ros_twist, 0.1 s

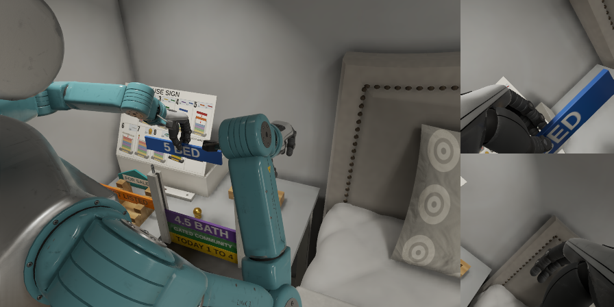R 476 -157 1181, 32 4 -95, 94 12 32, 49, tips 15 15 124, 24 78 125, 7 78 126. L 508 193 1082, 6 1 -100, -98 -21 -6, 3, tips 15 -39 124, 24 -57 125, 6 -56 125. Base. Camera -51 -478 1613, 63 55 -55, 63 -78 -6

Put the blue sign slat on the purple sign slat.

right_twist: {linear: {x: 0.000, y: 0.000, z: 0.000}, angular: {x: 0.00, y: 0.00, z: 0.00}}
right_gripper: {position: 0.049}
right_thumb: {thumb_x: 0.000, thumb_y: 0.000, thumb_z: 0.000}
right_index: {index_x: 0.000, index_y: 0.000, index_z: 0.000}
right_middle: {middle_x: 0.000, middle_y: 0.000, middle_z: 0.000}
left_twist: {linear: {x: -0.112, y: -0.198, z: 0.071}, angular: {x: 0.00, y: 0.00, z: 0.00}}
left_gripper: {position: 0.000}
left_thumb: {thumb_x: 0.000, thumb_y: 0.000, thumb_z: 0.000}
left_index: {index_x: 0.000, index_y: 0.000, index_z: 0.000}
left_middle: {middle_x: 0.000, middle_y: 0.000, middle_z: 0.000}
cmd_vel: {linear: {x: 0.000, y: 0.000}, angular: {z: 0.00}}
